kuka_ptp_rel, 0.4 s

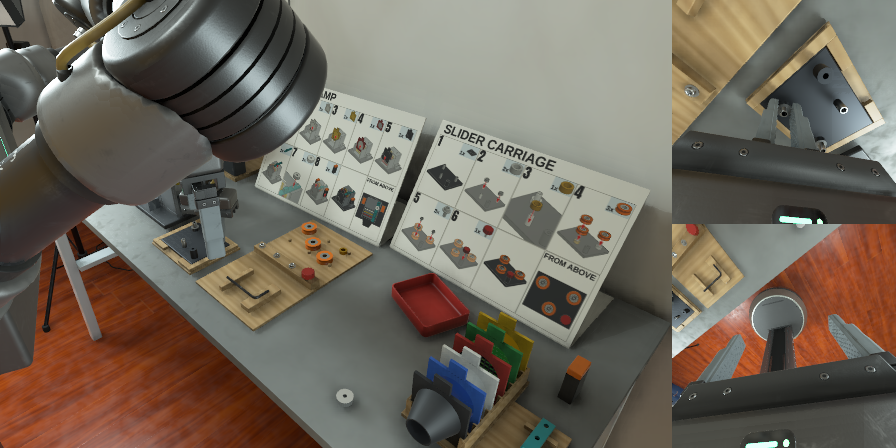R joints 126 24 -83 130 -84 39 -159, 360 -140 327, 0 0 -100, 0 -100 0, 110. L joints 100 37 -123 123 -63 -8 49, 421 263 25, 0 0 -100, -84 55 0, 17. Torso joints 704. Base. Camera 299 -699 680, 33 77 -55, 92 -40 0

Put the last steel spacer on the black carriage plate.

R: PTP_REL {A1 0.01, A2 -0.09, A3 -0.03, A4 -0.12, A5 -0.03, A6 0.00, A7 -0.06}
L: PTP_REL {A1 -0.34, A2 0.02, A3 -0.08, A4 -0.35, A5 0.18, A6 -0.20, A7 -0.36}
L: GRIP(32.0)
